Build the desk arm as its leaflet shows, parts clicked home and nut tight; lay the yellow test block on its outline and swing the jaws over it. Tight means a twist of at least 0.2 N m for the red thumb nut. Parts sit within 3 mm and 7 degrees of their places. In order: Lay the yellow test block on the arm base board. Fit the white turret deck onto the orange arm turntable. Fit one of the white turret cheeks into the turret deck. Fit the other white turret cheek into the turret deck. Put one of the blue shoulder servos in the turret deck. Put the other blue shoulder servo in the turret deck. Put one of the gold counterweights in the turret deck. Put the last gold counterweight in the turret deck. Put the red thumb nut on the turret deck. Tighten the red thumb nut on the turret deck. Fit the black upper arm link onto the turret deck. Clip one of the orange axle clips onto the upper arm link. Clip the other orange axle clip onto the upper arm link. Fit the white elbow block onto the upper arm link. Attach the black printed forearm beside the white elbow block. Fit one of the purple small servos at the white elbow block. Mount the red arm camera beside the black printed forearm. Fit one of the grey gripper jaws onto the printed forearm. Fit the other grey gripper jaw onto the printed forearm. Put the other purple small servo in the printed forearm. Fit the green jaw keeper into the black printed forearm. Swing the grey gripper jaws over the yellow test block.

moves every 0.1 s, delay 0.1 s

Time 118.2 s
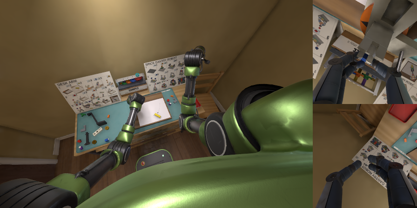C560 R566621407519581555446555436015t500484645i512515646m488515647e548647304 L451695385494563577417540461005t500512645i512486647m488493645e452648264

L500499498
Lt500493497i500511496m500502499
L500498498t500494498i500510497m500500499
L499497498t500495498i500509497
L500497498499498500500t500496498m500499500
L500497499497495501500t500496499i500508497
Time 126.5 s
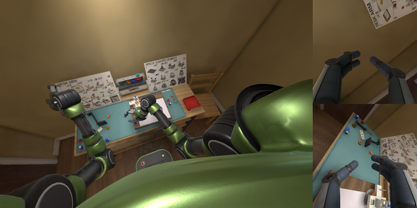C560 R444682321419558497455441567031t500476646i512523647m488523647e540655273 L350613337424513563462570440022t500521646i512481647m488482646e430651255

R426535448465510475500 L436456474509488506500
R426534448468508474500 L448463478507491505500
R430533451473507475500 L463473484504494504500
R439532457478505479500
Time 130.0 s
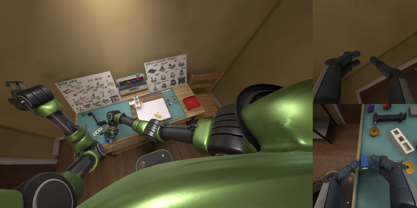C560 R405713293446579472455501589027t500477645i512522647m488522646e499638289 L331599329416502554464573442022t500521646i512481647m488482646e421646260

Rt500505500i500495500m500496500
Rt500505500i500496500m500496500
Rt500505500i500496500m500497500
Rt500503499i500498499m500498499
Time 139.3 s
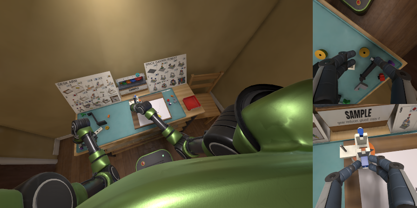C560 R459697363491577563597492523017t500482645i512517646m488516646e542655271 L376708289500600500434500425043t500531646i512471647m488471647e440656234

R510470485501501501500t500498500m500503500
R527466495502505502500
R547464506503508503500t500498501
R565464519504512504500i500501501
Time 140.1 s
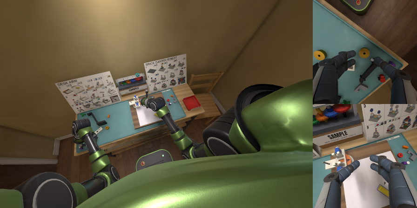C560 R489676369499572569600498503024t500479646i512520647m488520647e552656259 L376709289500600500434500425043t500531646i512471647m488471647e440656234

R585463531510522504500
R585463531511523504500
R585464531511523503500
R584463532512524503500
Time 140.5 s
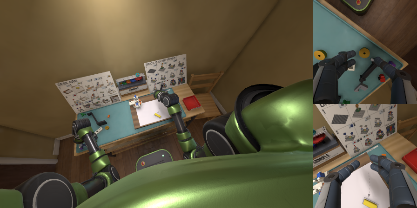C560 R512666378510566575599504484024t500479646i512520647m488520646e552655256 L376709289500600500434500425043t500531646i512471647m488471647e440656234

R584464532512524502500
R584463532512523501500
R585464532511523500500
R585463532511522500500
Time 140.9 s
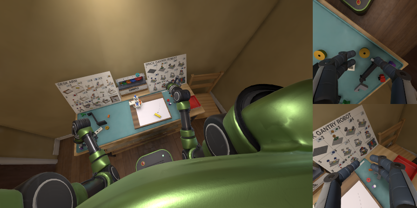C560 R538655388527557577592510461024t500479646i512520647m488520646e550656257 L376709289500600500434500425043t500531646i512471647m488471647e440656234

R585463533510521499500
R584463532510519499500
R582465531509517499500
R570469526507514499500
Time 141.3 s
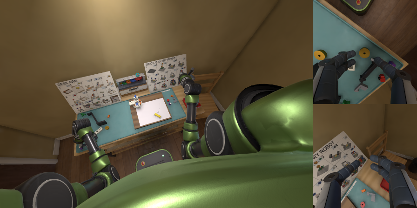C560 R564644398543549576582514444024t500479646i512520647m488520646e549656266 L376709289500600500434500425043t500531646i512471647m488471647e440656234

R555476521505510499500
R535484513
hold
R507496501501502499500
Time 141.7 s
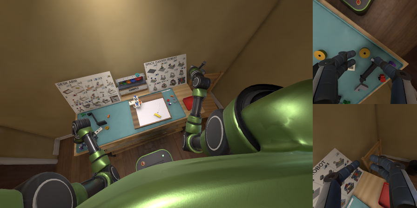C560 R580637404551545573576517437024t500479646i512520647m488520646e551655277 L376708289500600500434500425043t500531646i512471647m488471647e440656233

hold
R501498499
hold
L500500499t500499500i500501500m500501500
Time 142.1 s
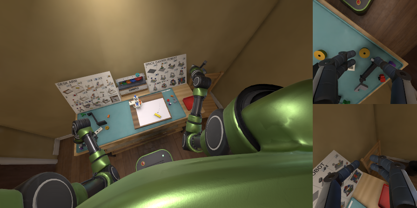C560 R582636405552544573575517436024t500479646i512520647m488520646e551655278 L376708289500600500434500425043t500531646i512471647m488471647e440656234

L500504499t500495499i500504499m500504499
L500509499t500499500i500501500m500501500
L500515499t500499500
L500519499
L500519499
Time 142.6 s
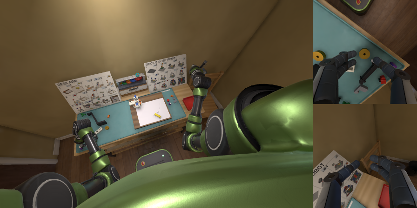C560 R582636405552544573575517436024t500479646i512520647m488520646e551655278 L376711289500600500434500425039t500529645i512472647m488472647e440656234

L500516499
L500511499
hold
hold
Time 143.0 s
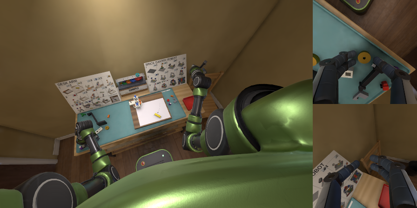C560 R582636405552544573575517436024t500479646i512520647m488520646e551655278 L376716289500600500434500425039t500529645i512472647m488472647e440656234

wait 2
L500500499
L500501499
L500502499
L500503499
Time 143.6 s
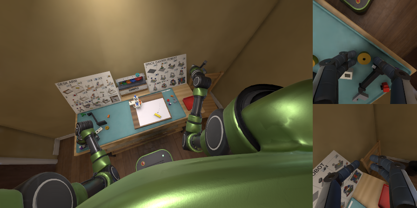C560 R582636405552544573575517436024t500479646i512520647m488520646e551655278 L376717289500600500434500425039t500529645i512472647m488472647e440656234

L500503499
L500499499
hold
hold
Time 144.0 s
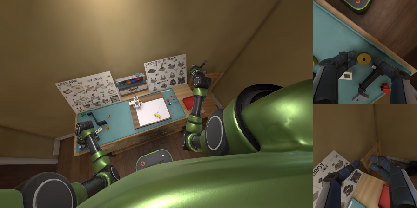C560 R582636405552544573575517436024t500479646i512520647m488520646e551655278 L376717289500600500434500425039t500529645i512472647m488472647e440656234

hold
hold
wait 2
Lt500496500i500504500m500505500
L500500500t500495500i500505500
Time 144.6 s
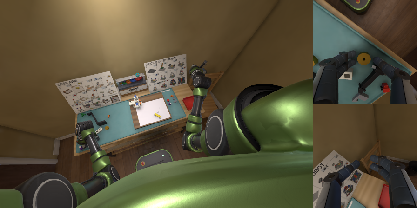C560 R582636405552544573575517436024t500479646i512520647m488520646e551655278 L376717289500600500434500425039t500528645i512472647m488472647e440656234

Lt500495500i500505500m500505500
Lt500495500i500505500m500505500
Lt500495500i500505500m500505500
Lt500498500i500502500m500502500
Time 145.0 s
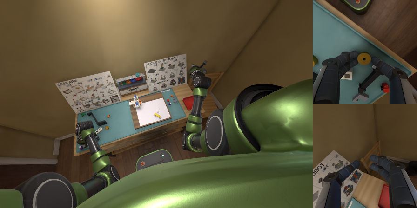C560 R582636405552544573575517436024t500479646i512520647m488520646e551655278 L376717289500600500434500425028t500523645i512477647m488477647e440655234

Lt500493497i500506498m500506498
Lt500487495i500510497m500509497
Lt500485494i500512496m500511496
Li500513496
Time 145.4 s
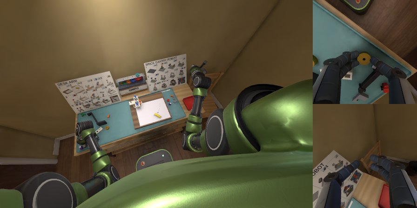C560 R582636405552544573575517436024t500479646i512520647m488520646e551655278 L376717289500600500434500425022t500520644i512479647m488481646e440655234

Li500514495m500511496
hold
hold
L501490499
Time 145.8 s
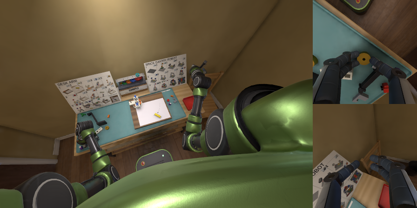C560 R582636405552544573575517436024t500479646i512520647m488520646e551655278 L376717289500600500434500425021t500519644i512479646m488481646e440655234

L502481501500502500500
L510475511500506499500
L520475523500512497500
L534475541501522496500
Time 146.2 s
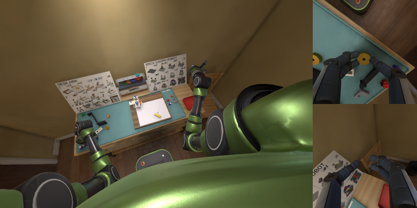C560 R582636405552544573575517436024t500479646i512520647m488520646e551655278 L377712291500600500432500427021t500519644i512479646m488481646e440655234

L546475555502531494500
L554475565502540493500
L558474570502546493500
L559474572502551493500
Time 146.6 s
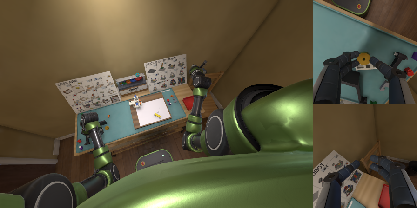C560 R582636405552544573575517436024t500479646i512520647m488520646e551655278 L389706305505600500415505447021t500519644i512479646m488481646e440655237

L560474573502554494500
L561475573502556496500
L561474573502557498500
L561474573502556500500
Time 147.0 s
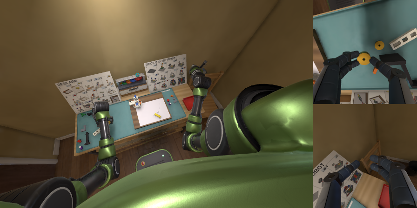C560 R582636405552544573575517436024t500479646i512520647m488520646e551655278 L409697330511599496401511507021t500519644i512479646m488481646e440653249

L562474573503554501500
L562474573504551502500
L561474572504547503500
L556477566504540503500
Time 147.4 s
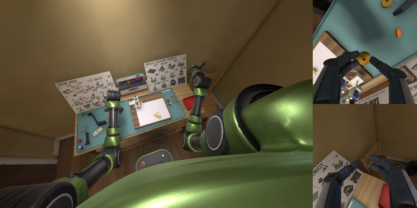C560 R582636404552544573575517436024t500479646i512520647m488520646e551655277 L428690352506600493421509560021t500519644i512479646m488481646e443649263

L549483558504532503500
L535498541504522502500
L520511524
L508514510
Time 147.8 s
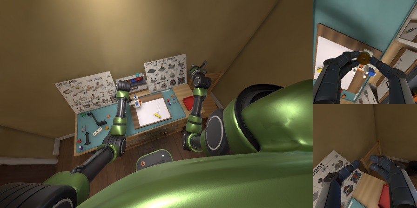C560 R582636404552545573575517436024t500479646i512520647m488520646e551655277 L442686369500600494445505583021t500519644i512479646m488481646e447644273

L502510502
hold
hold
hold
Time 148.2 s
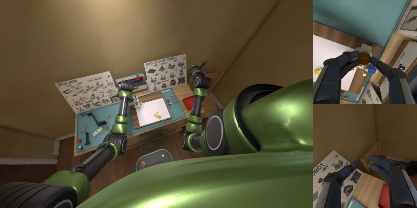C560 R582636404552544573575517436024t500479646i512520647m488520646e551655277 L444689371500600496447504585021t500519644i512479646m488481646e447644273

hold
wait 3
L498499499
hold
hold
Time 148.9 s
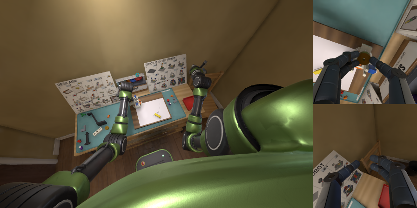C560 R582636404552545573575517436024t500479646i512520647m488520646e551655277 L443689371500600496447504585021t500519644i512479646m488481646e447644273

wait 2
L499500499
L499502499499500500500
L499504499
L499505499
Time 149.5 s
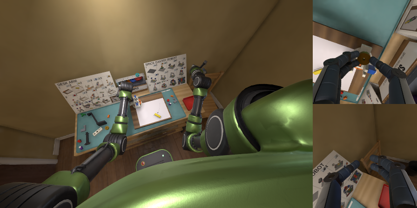C560 R582636404552545573575517436024t500479646i512520647m488520646e551655277 L443690372500600495447504585021t500519644i512479646m488481646e447644273

L500506499
L500506499
L500506499
L499507499
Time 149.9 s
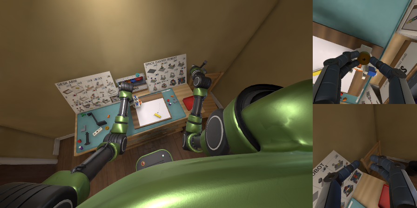C560 R582636404552545573575517436024t500479646i512520647m488520646e551655277 L443692372500600495447505585021t500519644i512479646m488481646e447644273

L499507498
L499507498
L499506498
L500506499
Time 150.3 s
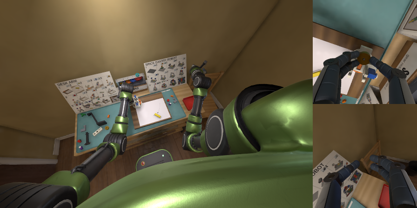C560 R582636404552545573575517436024t500479646i512520647m488520646e551655277 L443694371500600495447505585021t500519644i512479646m488481646e447644273

L500506499t500488496i500515495
L500507499
L500506499
L499507499
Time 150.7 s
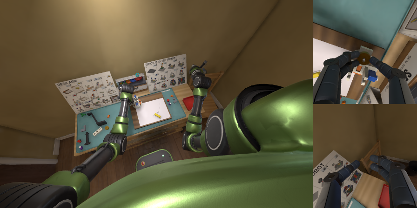C560 R582636404552545573575517436024t500479646i512520647m488520646e551655277 L443696372500600495447505585021t500519644i512480646m488482646e447644273

L499506499
L499507498
L499506498
L500507498
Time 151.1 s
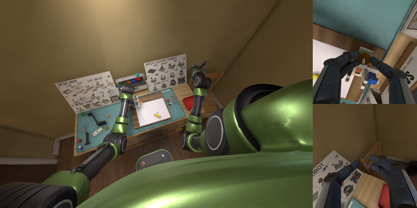C560 R582636404552545573575517436024t500479646i512520647m488520646e551655277 L443699372500600495447505585021t500519644i512480646m488482646e447644273

L500505499
hold
L499499499
hold
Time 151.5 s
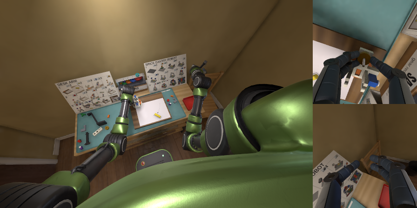C560 R582636404552544573575517436024t500479646i512520647m488520646e551655278 L443700372500600495447504585021t500519644i512480646m488482646e447644273

hold
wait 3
Lt500489496i500513495m500509497
Lt500495499i500506498m500504499
Lt500501500i500499500m500499500
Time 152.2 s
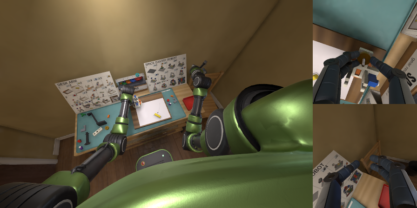C560 R582636404552545573575517436024t500479646i512520647m488520646e551655277 L443700372500600495447505585021t500520644i512480646m488482646e447644273

Lt500502500i500498500m500498500
Lt500503500i500497500m500497500
Lt500503500i500497500m500496500
Lt500503500i500497500
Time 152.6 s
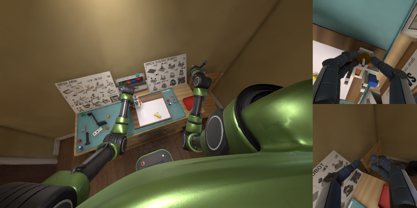C560 R582636404552545573575517436024t500479646i512520647m488520646e551655277 L443700372500600495447505585028t500523645i512476646m488478646e447644273

Lt500503500m500497500
Lm500497500
Lt500502500i500499500
L500499499t500502501
L500493499m500499501
L500485499
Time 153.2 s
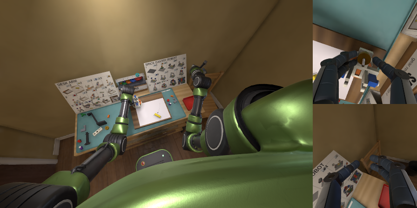C560 R582636404552545573575517436024t500479646i512520647m488520646e551655277 L443700372500600495447505585035t500527645i512474646m488474646e447644273

L500475500
L499468499
L491468490500497500500
L478474477500492500500t500501500i500499500m500499500
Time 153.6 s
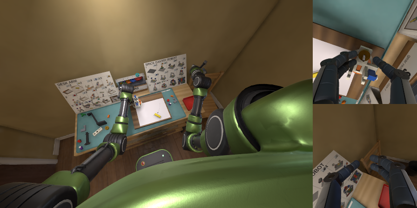C560 R582636404552545573575517436024t500479646i512520647m488520646e551655277 L443693372500600495447504585036t500528646i512474646m488474647e447644273

L463487459500485500500
L450500446501479500500i500498500
L443511436501473500500t500501500m500499500
L440516432501469501500t500501500
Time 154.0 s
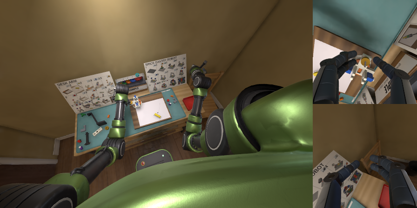C560 R582636404552545573575517436024t500479646i512520647m488520646e551655277 L432689360501600496434504575038t500528646i512473647m488473647e443649262

L440519431501467501500t500502500i500498500m500498500
L439519431501467502500
L439519431501467502500
L440519431501469502500
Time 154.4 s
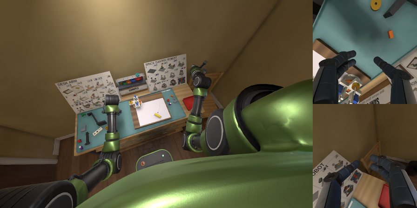C560 R582636404552544573575517436024t500479646i512520647m488520646e551655278 L414695340502600498413502549042t500530646i512471647m488471647e441654246

L446521438501473502500
L455523448501479502500
L469526464501487502500
L483528479
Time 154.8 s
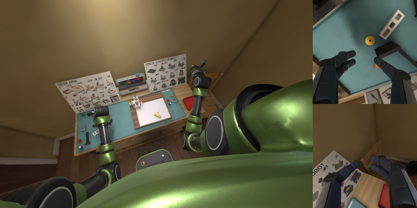C560 R582636405552544573575517436024t500479646i512520647m488520646e551655278 L397701322501600500403501523042t500530646i512471647m488471647e442655236

L492523490500497501500
L498515496
hold
hold
